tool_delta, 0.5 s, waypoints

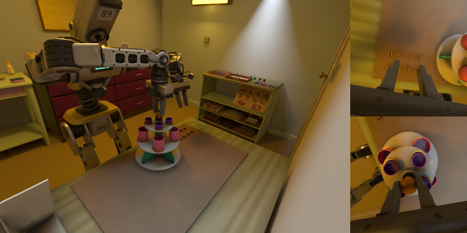R -49 304 631, 0 100 0, 72 0 -69, 29. L 65 355 835, 29 91 -31, -72 0 -69, 35. Base. Camera 547, 3 46 89, 100 -6 0

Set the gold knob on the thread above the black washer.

R500500501500500500511 L500500500 B500500500
